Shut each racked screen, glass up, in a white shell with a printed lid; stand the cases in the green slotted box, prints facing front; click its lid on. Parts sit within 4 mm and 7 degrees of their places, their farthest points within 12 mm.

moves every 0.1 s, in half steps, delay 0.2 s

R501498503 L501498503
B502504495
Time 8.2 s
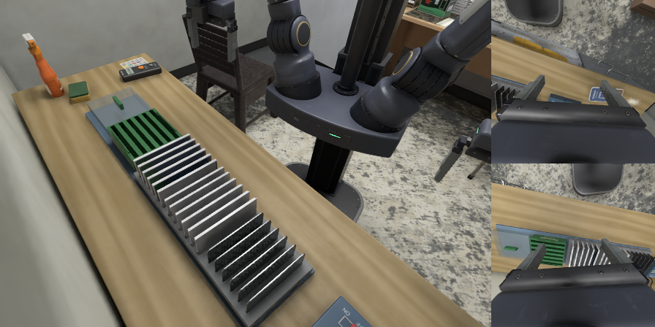C547 R477585426500600500581500442110e510515497 L601600326500600500582500442110e633517393

B508515481
R503500499 B515530463
B522542448
B526548441
B527549440
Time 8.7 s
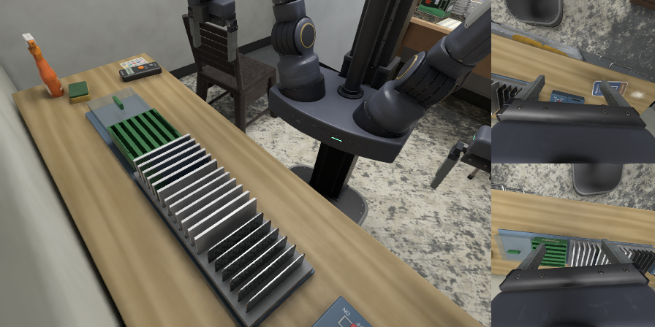C547 R479585426500600500577500436110e514515495 L595599318500600500577500437110e632517385

B523543447
B516531461
B509517477
hold
hold
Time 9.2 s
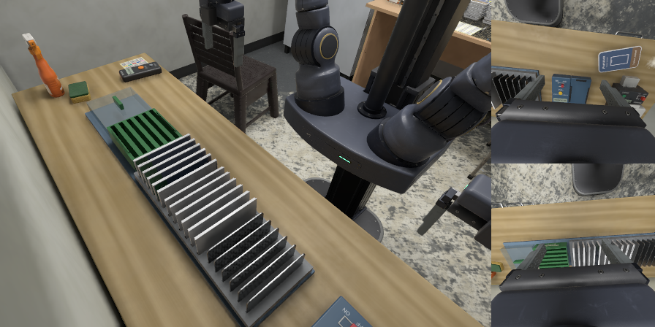C547 R484585422500600500565500424110e532515484 L579600295500600501565500424110e627517354

hold
L502502497
hold
hold
hold
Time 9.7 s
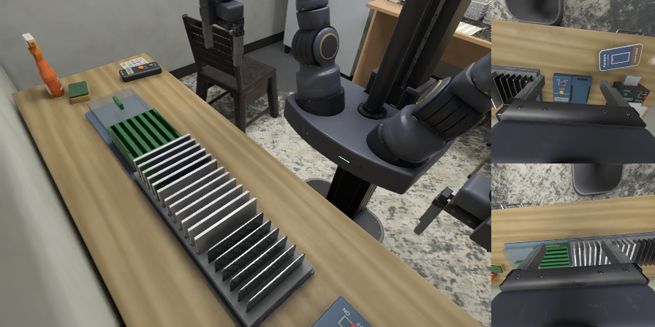C547 R484585423500600500564500423110e533515484 L578600295500600500564500424110e626517352

R502500501500498500460 L501498503500500500495
R501504489500488500460 L498498508504500505500
R500510475500474500460 L493498512509500508500
R500518452500454500500 L491498520514500512500
R500528431500432500460 L488498525517500514500
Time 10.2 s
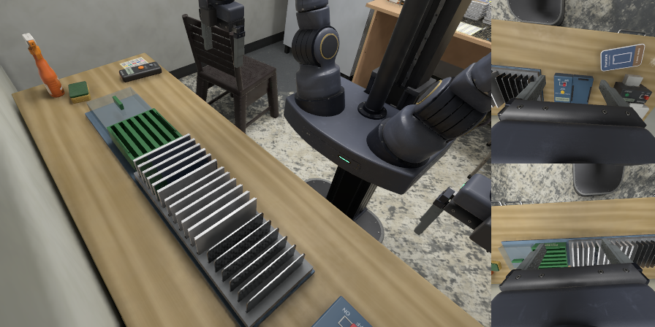C547 R484586422500600500568500427109e532516483 L577599296498600502564503424105e626517352

R501532418500418500460 L486496529520500518500
R501532413497416501460 L486496529520500518500
R501534409497414501460 L485496531521500519500
R502534411499414502460 L485496531522500517500
R500536410500412500460 L485496531522500517500
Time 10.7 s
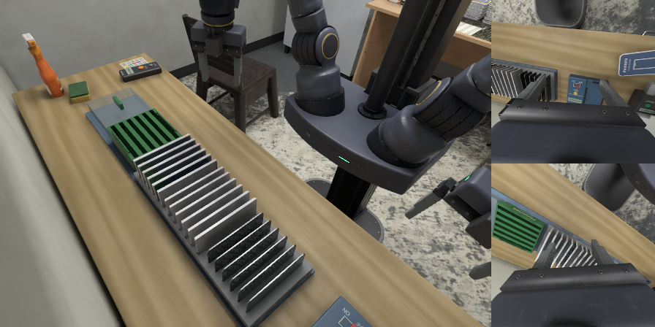C547 R484594402500600500599500483067e519518472 L574599302484597518563524426105e627517352

R501534413500414500470 L486496529520500518500
R500534415497414501500 L488494530520500518500
R500534415497414501500 L488494530521500516500
R500534410499412502500 L486494529522500517500
R500534410500414500500 L484494528522500517500
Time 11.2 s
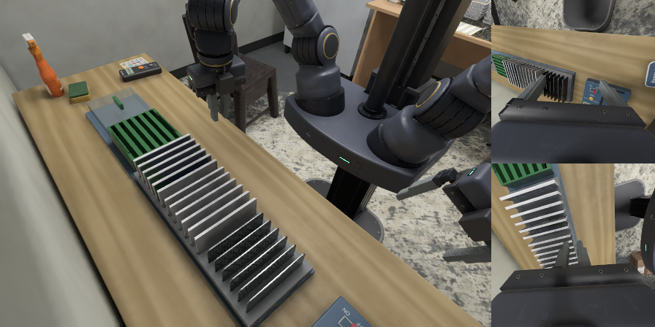C547 R484603379500600500582500557015e504525455 L570598310470588536557547432105e627518351

R501534413500414500500 L486494529520500518500
R499534412497412501500 L486494529520500518500
R500534415497414501500e475564423 L489494524515500513500
R499534412497414501500 L492494518513500510500
R499536412499412502500
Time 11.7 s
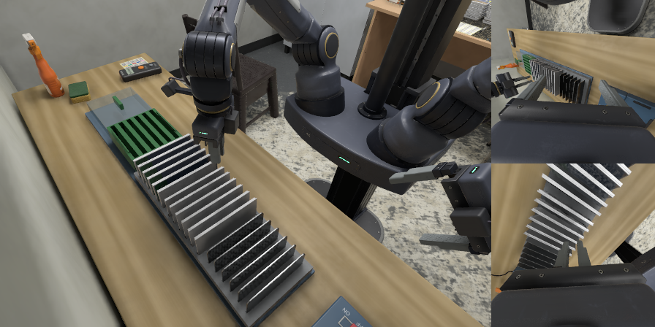C547 R483612355500600500518500598015e494539434 L566597316457574551548567443105e626519348

R500534415499414502500 L500498504
R501540422500422500500
R499544433498434499500
R500542459497458501500
R500532484497480501500
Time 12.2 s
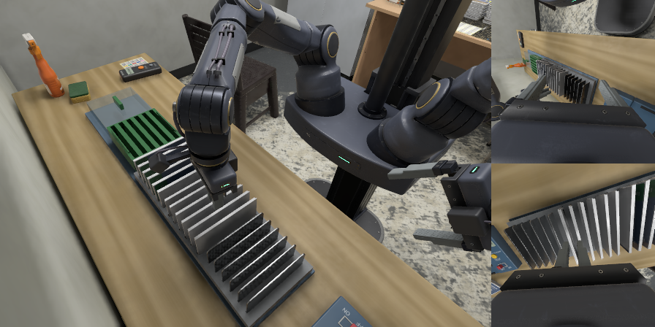C547 R483622333500600501447500585015e494556412 L565597318455571554546571446105e626519347

R500516500499494502500
hold
hold
hold
R499498502
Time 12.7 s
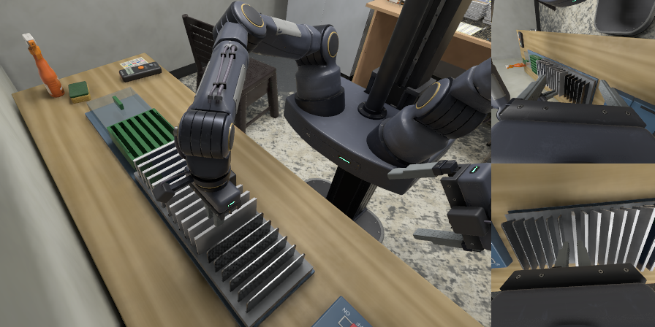C547 R483628329500600500435500576015e495563407 L565597318455571554546570446105e626519347

hold
L501498507
hold
hold
hold
R500510504
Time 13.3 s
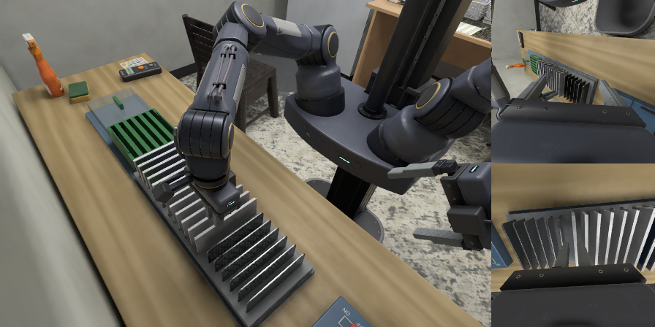C547 R483628329500600500436500576015e495563407 L565597318455571554546570446105e626519348

R498520508
R498526508500502500500
R497524505
R500528504
R501528503
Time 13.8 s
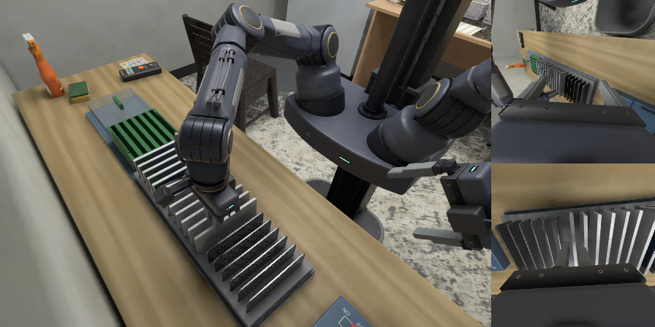C547 R483632330500600500436500577015e494564407 L565597318455571554546570446105e626519348

R501524503
R499518502
R500512504
R501508503500500500485
hold
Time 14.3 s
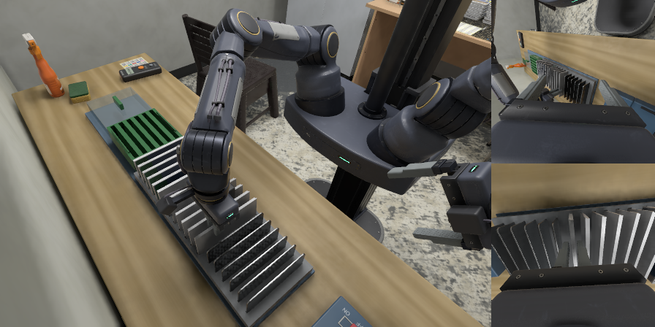C547 R483639330500600500436500577015e493566407 L565597318455571554546570446105e626519348

hold
hold
hold
hold
hold
